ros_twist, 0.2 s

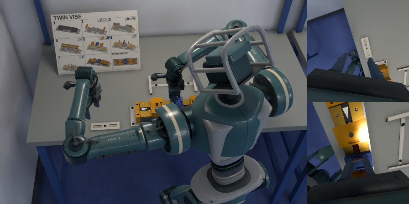R 335 55 102, 0 0 -100, 94 -35 0, 29. L 363 414 176, 0 0 -100, 66 -75 1, 61. Base. Camera -687 597 1409, 60 -26 -75, -41 -91 -1

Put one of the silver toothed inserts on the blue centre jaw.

right_twist: {linear: {x: 0.002, y: 0.002, z: -0.025}, angular: {x: 0.00, y: 0.00, z: 0.00}}
right_gripper: {position: 0.019}
left_twist: {linear: {x: 0.000, y: 0.000, z: 0.000}, angular: {x: 0.00, y: 0.00, z: 0.00}}
left_gripper: {position: 0.061}
cmd_vel: {linear: {x: 0.000, y: 0.000}, angular: {z: 0.00}}
